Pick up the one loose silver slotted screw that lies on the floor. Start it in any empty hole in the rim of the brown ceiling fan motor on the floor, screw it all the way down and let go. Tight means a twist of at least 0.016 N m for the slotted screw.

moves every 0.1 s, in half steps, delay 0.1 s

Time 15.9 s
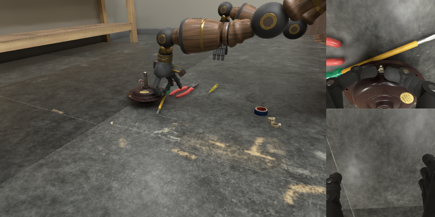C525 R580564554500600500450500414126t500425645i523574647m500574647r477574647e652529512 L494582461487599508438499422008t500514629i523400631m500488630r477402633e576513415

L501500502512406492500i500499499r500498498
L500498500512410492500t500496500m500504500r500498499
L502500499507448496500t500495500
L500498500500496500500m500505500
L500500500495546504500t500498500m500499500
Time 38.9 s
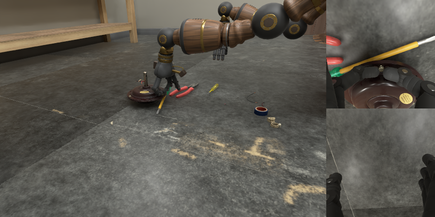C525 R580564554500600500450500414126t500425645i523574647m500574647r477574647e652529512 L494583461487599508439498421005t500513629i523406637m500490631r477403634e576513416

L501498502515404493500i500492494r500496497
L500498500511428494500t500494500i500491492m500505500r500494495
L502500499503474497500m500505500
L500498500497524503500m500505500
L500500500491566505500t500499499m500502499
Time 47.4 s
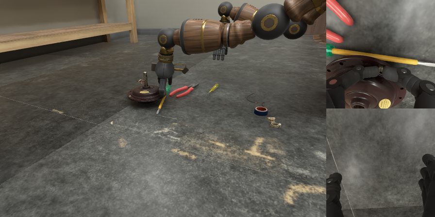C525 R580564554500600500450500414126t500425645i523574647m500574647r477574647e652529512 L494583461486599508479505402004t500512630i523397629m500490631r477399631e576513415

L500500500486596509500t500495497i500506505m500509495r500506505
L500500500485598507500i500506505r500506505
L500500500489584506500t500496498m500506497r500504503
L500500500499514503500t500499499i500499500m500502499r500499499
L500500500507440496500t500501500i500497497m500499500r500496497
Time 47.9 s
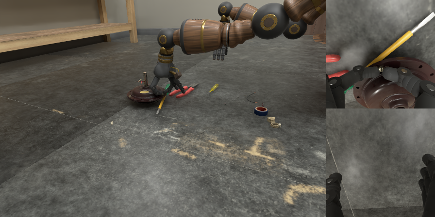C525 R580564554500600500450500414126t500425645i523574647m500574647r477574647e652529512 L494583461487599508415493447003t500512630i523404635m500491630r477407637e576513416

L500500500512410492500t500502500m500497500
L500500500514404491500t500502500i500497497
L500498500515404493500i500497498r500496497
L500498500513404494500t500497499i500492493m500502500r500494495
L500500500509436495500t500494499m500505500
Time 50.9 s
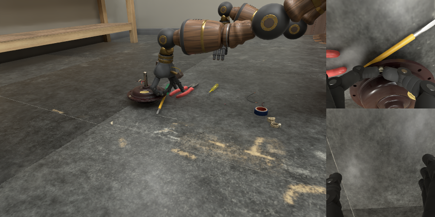C525 R580564554500600500450500414126t500425645i523574647m500574647r477574647e652529512 L494583461487599508427496432004t500512629i523402633m500490631r477405635e576513415

L500500500512402492500r500499499
L501500502512404492500i500499499r500497497
L501498502513414494500t500494499i500498498m500505500r500493494
L500500500508454498500m500505500
L499500498500502500500t500499500m500505500
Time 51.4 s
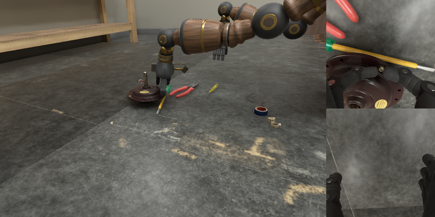C525 R580564554500600500450500414126t500425645i523574647m500574647r477574647e652529512 L494583461486599508503508400004t500512629i523400632m500490631r477400631e576513416

L501500502493550504500t500500499m500502499
L500500500488584508500t500498498i500499499m500505497r500501501
L500500500486596509500t500495497i500502502m500507495r500506505
L499500498485598507500t500494497i500505504m500508495
L499500498487598506500i500507505r500506505
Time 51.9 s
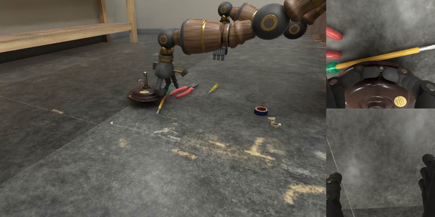C525 R580564554500600500450500414126t500425645i523574647m500574647r477574647e652529512 L494583461486599508444499417003t500512629i523402633m500491631r477401632e577513416

L499500498489578506500t500496498i500504503m500506497
L500500500499506503500t500499499i500498498m500502499r500499499
L500500500509436495500t500501500i500496497m500499500r500496497
L500500500512408492500t500503500m500498500
L500500500514404491500t500503500i500499499
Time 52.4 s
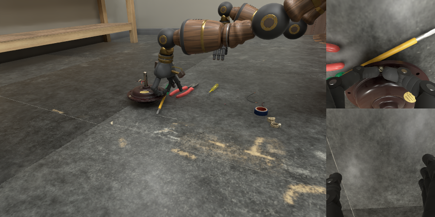C525 R580564554500600500450500414126t500425645i523574647m500574647r477574647e652529512 L494583461487599508436497423004t500512630i523404635m500490631r477402633e576513416

L501498502515404493500t500502500i500499499m500498500
L500498500513406494500i500496497r500499499
L500498500509436495500i500495496r500498498
L500498500503476497500i500496497r500497497
hold
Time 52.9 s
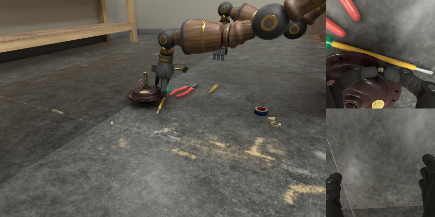C525 R580564554500600500450500414126t500425645i523574647m500574647r477574647e652529512 L494583461486599508506509401008t500514629i523399631m500488631r477401632e577513415

hold
L501500502500506500500t500497500i500499499m500503500
L501500502499516503500t500494500m500505500
L500500500493548504500m500505500
L500500500489582506500t500500499m500505499
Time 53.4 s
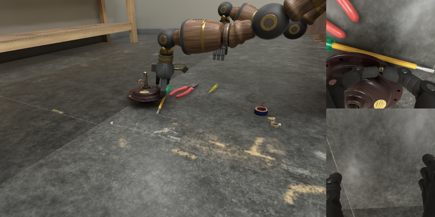C525 R580564554500600500450500414126t500425645i523574647m500574647r477574647e652529512 L494583461486599508495507400004t500512630i523398630m500491631r477401632e576513416

L500502500488596508500t500499498m500503498r500497497
L500502500486598509500t500497497i500503502m500506496r500499499
L499500498486598509500t500494496i500506505m500508494r500503502
L499500498488584508500t500496497i500504503m500506496r500503502
L499500498498514501500t500499499i500499499m500502499r500499499
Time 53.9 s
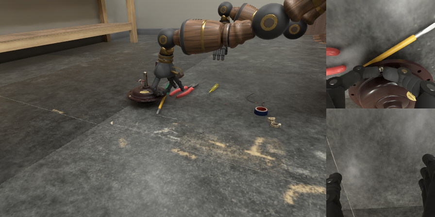C525 R580564554500600500450500414126t500425645i523574647m500574647r477574647e652529512 L494583461486599508419494442003t500512629i523402633m500491631r477405635e576513416

L500498500509440495500t500501500i500496497m500499500r500495496
L500498500512408492500t500503500m500498500
L500500500512404492500m500498500
L501498502512404492500t500501500m500497500r500496497
L501500502514404491500t500498500i500499499m500502500r500494494
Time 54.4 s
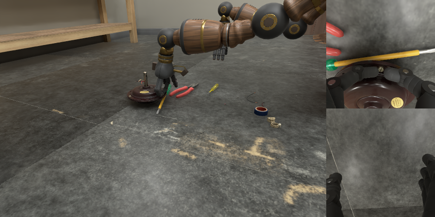C525 R580564554500600500450500414126t500425645i523574647m500574647r477574647e652529512 L494583461487599508467503406007t500514629i523398630m500489631r477404635e576513416

L500498500509436495500t500494500m500505500r500494495
L500500500502482499500
L500500500497532503500t500495500m500502500
L500500500492574507500t500499498i500500499m500503497
L500502500488594508500t500497497i500502501m500506496r500503502
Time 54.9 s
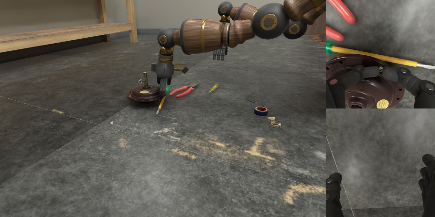C525 R580564554500600500450500414126t500425645i523574647m500574647r477574647e652529512 L494583461486599508493507400003t500511630i523398630m500491632r477397629e576513416

L500502500486598509500t500495496i500505504m500510494r500506505
L500500500486598509500i500506504m500509495r500508507
L500500500485596507500t500495497m500508496
L498500501494538502500t500498498i500498499m500504498r500499499
L498500501506458498500t500501500i500494495m500499500r500495496
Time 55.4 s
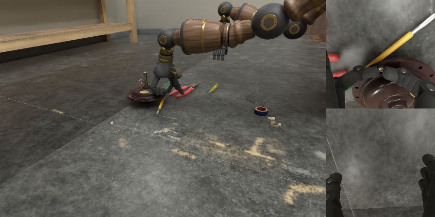C525 R580564554500600500450500414126t500425645i523574647m500574647r477574647e652529512 L494583461487599508415493448003t500512630i523410639m500491631r477406637e576513416

L500498500513414494500t500502500i500493495m500498500
L500498500514402491500t500503500m500497500r500497498
L500500500514402491500t500502500i500495496r500498499
L501500502512404492500i500494495r500498498
L501500502511426494500t500494500i500493494m500505500r500496496
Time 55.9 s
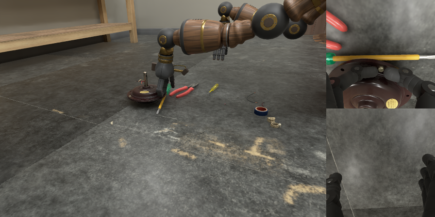C525 R580564554500600500450500414126t500425645i523574647m500574647r477574647e652529512 L494583461487599508480505402008t500514629i523404635m500488631r477402633e576513416

L500498500
L501500497498516501500t500499500m500505500
L501500502491562505500t500499499m500502499
L500500500488590508500t500498497i500501500m500505496r500502502
L500500500486598509500t500495496i500504504m500507495r500505504
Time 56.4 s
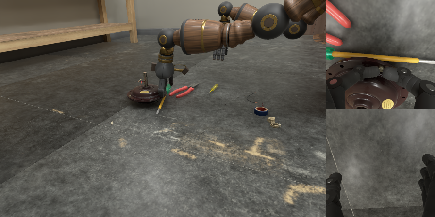C525 R580564554500600500450500414126t500425645i523574647m500574647r477574647e652529512 L494583461486599508472504404003t500512630i523398630m500491631r477398629e576513416

L500500500486596509500t500494496i500506505m500508494r500506505
L500498500486596509500i500506505m500508495r500506505
L500498500491560505500t500497498i500502501m500505498r500502501
L498498501501482497500t500500499i500497497m500501500r500497498
L498498501510424493500t500501500m500498500
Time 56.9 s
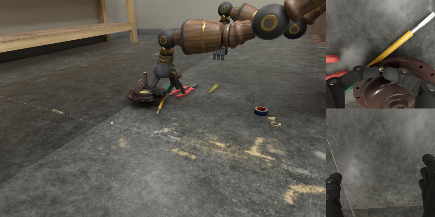C525 R581564554500600500450500414126t500425645i523574647m500574647r477574647e652529512 L494583461486599508417493444003t500512630i523404635m500491631r477404635e577513415

L500498500515406493500t500503500m500497500
L502500499515404493500t500502500i500498499r500499499
L502502499512404492500i500498499r500499498
L500498500512414492500t500494499i500498498m500505500r500497497
L500498500507454496500
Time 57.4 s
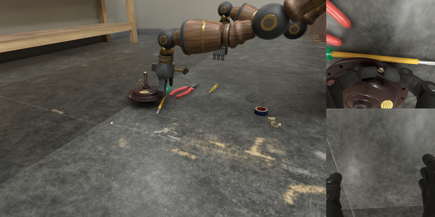C525 R580564554500600500450500414126t500425645i523574647m500574647r477574647e652529512 L494583461486599508491507401008t500514629i523398630m500488631r477400631e576513416

L500500500500502500500i500499499m500505500
L501500502493550504500t500500499m500502498
L500500500488584508500t500498498i500498498m500505496r500502502
L500500500486596509500t500496496i500502502m500508494r500506505
L500500500486598509500t500495497i500506504
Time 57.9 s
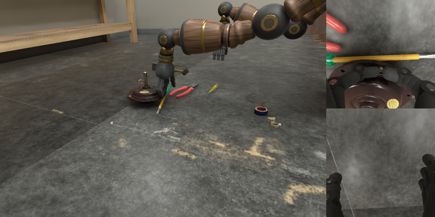C525 R580564554500600500450500414126t500425645i523574647m500574647r477574647e652529512 L494583461486599508460502408003t500512629i523401632m500491631r477398630e577513415

L498498501487598506500i500507505m500509495r500506505
L498498501489578506500t500496498i500503503m500506497
L498498501499506503500t500499499i500497498m500502499r500499499
L500498500509436495500t500501500i500495497m500499500r500497497
L500498500512408492500t500503500m500497500
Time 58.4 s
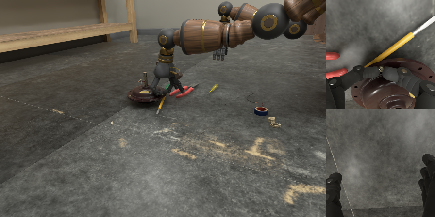C525 R580564554500600500450500414126t500425645i523574647m500574647r477574647e652529512 L494583461486599508423494436003t500512629i523405635m500491631r477404634e576513416

L500500500514402491500
L500500500514402491500t500501500i500498499r500498499
L500500500512406492500t500497499i500494494m500503500r500496497
L500498500507442496500t500494499i500494495m500505500
L502500499502488499500m500505500
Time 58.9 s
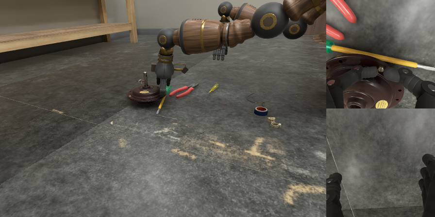C525 R580564554500600500450500414126t500425645i523574647m500574647r477574647e652529512 L494583461487599508501508400005t500513629i523401632m500490631r477399630e576512416

L500500500495536504500t500500499m500501500
L500500500490576507500t500499498i500501501m500504497r500501501
L500500500488594508500t500497497i500504503m500507495r500506505
L500500500485598507500t500495497i500507506m500509495
L500498500485598507500i500506505m500508495r500506505
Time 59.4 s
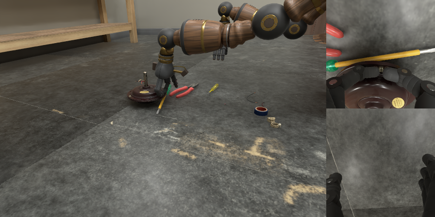C525 R580564554500600500450500414126t500425645i523574647m500574647r477574647e652529512 L494583461486599508448500414004t500512629i523400632m500491631r477401632e577513415

L500498500488592508500t500496498i500505504m500507496r500505504
L500498500497530503500t500498499i500500499m500503499r500501500
L500498500507452496500t500501500i500496497m500499500r500497497
L500498500512412492500t500502499m500498500
L500498500512404492500t500502500m500497500
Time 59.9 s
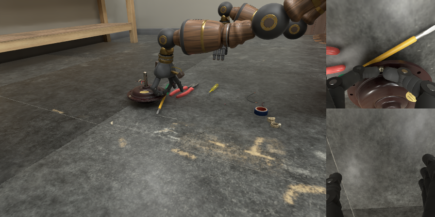C525 R580564554500600500450500414126t500425645i523574647m500574647r477574647e652529512 L494583461487599508432497427004t500513629i523402633m500491631r477404634e576513416

L500500500513404494500t500501500i500499499r500497498
L501500502515404493500i500498498r500497498
L500500500511426494500r500497498
L500498500505464496500i500496496r500498498
L500498500
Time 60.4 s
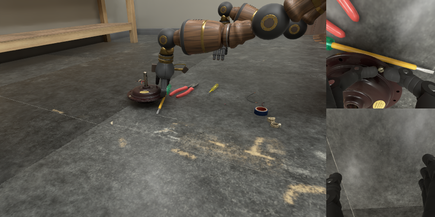C525 R580564554500600500450500414126t500425645i523574647m500574647r477574647e652529512 L494583461486599508505509400008t500514629i523401632m500488631r477399630e577513416

Lr500499499
Li500497498
L500500500500504500500t500495500i500497497m500505500
L500500500498508501500
L500498500495530504500t500495500m500505500
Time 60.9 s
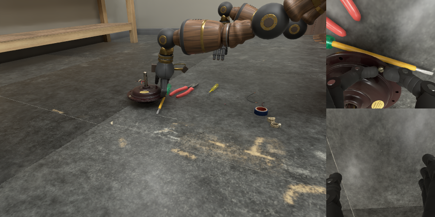C525 R580564554500600500450500414126t500425645i523574647m500574647r477574647e652529512 L494583461487599508504509400004t500512629i523399630m500490631r477398629e576513416

L500498500492566507500t500500499m500502498
L500500500488590508500t500498497i500502502m500505496r500502502
L500500500485596507500t500496496i500505504m500508494r500506505
L500498500485598507500i500506505m500509495r500506505
L499498498488598508500t500495497i500506505r500506505
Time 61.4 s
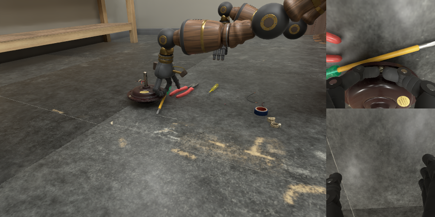C525 R580564554500600500450500414126t500425645i523574647m500574647r477574647e652529512 L494583461487599508438498422003t500512629i523401632m500491631r477401632e576513416

L497498499493558504500t500497498i500501501m500504498r500501501
L498498501500488500500t500500499i500497497m500500501r500496497
L500498500507444496500t500502500m500498500
L500500500511430494500t500503500m500498500
L500500500511428494500t500502500i500498499m500497499
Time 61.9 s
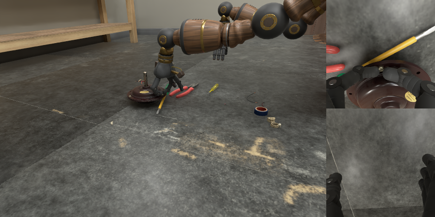C525 R580564554500600500450500414126t500425645i523574647m500574647r477574647e652529512 L494583461487599508432497427005t500513629i523401632m500490631r477400632e576513416

L500500500509428495500i500498499m500498500r500499499
L500498500507444496500i500498499r500498498
L501498502503474497500i500499499
Li500499499r500497497
hold
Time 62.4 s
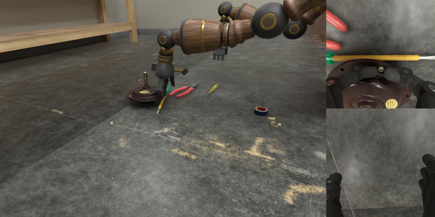C525 R580564554500600500450500414126t500425645i523574647m500574647r477574647e652529512 L494583461487599508472504404008t500514629i523398630m500488631r477400631e576513416

Li500497498
hold
L502500499i500498498
Lt500495500m500505500r500498498
hold
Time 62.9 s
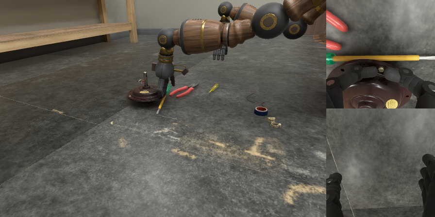C525 R580564554500600500450500414126t500425645i523574647m500574647r477574647e652529512 L494583461487599508472504404008t500514629i523397629m500488631r477400631e576513416

Lt500495500m500505500
L500500500t500500499m500501499
Lt500495496i500503503m500510494r500498499
Lt500489492i500506505m500518487r500501501
L500500500501508502500t500485489i500506505m500524482r500505504
L500500500497526503500i500506505r500506505
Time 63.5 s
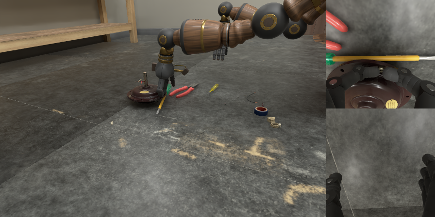C525 R580564554500600500450500414126t500425645i523574647m500574647r477574647e652529512 L494583461487599508472504404003t500512629i523399631m500491631r477400632e576513416

L500500500495540504500t500484489i500506505r500507505
L500500500493546504500i500506505r500506505
L500500500493548504500i500507505r500505504
L500500500492548502500r500506504
L500500500492548502500r500503502
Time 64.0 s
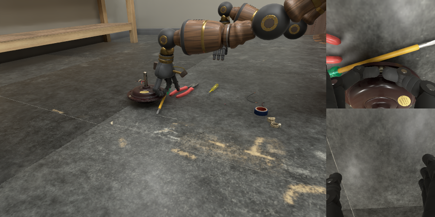C525 R580564554500600500450500414126t500425645i523574647m500574647r477574647e652529512 L494583461486599508443498418003t500512630i523407637m500491631r477409638e577513415

L498500501495546504500i500502501
L500500500497534503500
L500500500499516503500i500503501r500497498
Li500504502
Li500505502
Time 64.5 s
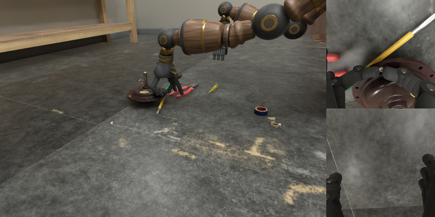C525 R580564554500600500450500414126t500425645i523574647m500574647r477574647e652529512 L494583461486599508417493445003t500512630i523413641m500491631r477414642e577513415

Li500505503
Lt500492494i500501501m500513492r500499499
Lt500499500i500497499m500501500r500500501
Lt500502500i500497498m500499500
Lt500503500m500497500
Lt500504500m500496500
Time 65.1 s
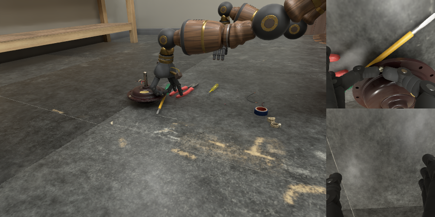C525 R580564554500600500450500414126t500425645i523574647m500574647r477574647e652529512 L494583461486599508417493445003t500512630i523416642m500491631r477415643e577514415

Li500498499
hold
hold
L500494500t500507499i500493496m500492500r500492495
L500488500t500509499i500489492m500490500r500488492
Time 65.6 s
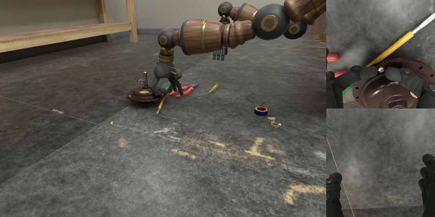C525 R580564554500600500450500414126t500425645i523574647m500574647r477574647e652529512 L494583461486599508416493445011t500516630i523413641m500487631r477414642e577513415

L501478497i500490493
L505468496i500496496
L511458494i500495496r500496496
L518448490i500494495
L523446486i500495495r500496497
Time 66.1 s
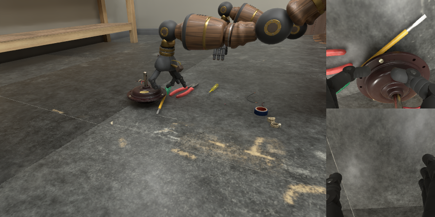C525 R580564554500600500450500414126t500425645i523574647m500574647r477574647e652529512 L496575460486599508416493445029t500524629i523402633m500477631r477404635e579516414

L526452483
L526462483i500498498
L521470487i500498498r500496497
L514482491r500496496
hold
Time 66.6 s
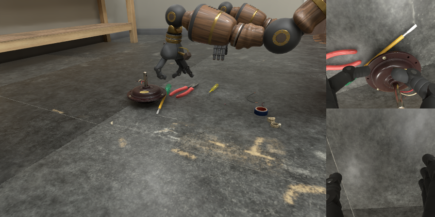C525 R580564554500600500450500414126t500425645i523574647m500574647r477574647e652529512 L502564456486599508416493445030t500525629i523401632m500477631r477401632e584523410

Lr500497497
Li500497498
L500498500
Li500496496
hold
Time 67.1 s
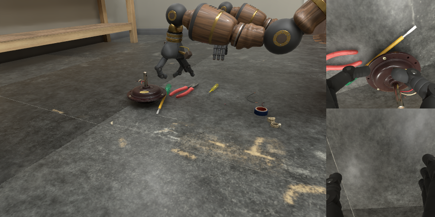C525 R580564554500600500450500414126t500425645i523574647m500574647r477574647e652529512 L503563456486599508416493445030t500525629i523400631m500477631r477398629e584523410

Li500498498
hold
hold
hold
hold
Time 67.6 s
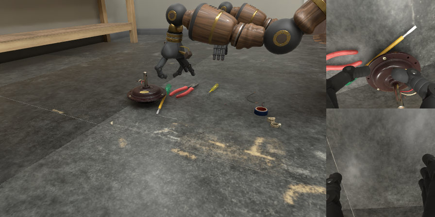C525 R580564554500600500450500414126t500425645i523574647m500574647r477574647e652529512 L503563456486599508416493445030t500525629i523398629m500477631r477398629e584523410

hold
hold
hold
hold
hold
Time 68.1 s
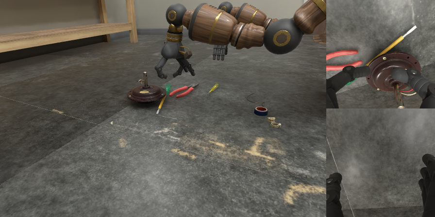C525 R580564554500600500450500414126t500425645i523574647m500574647r477574647e652529512 L503563456486599508416493445030t500525629i523398629m500477631r477398629e584523410

done
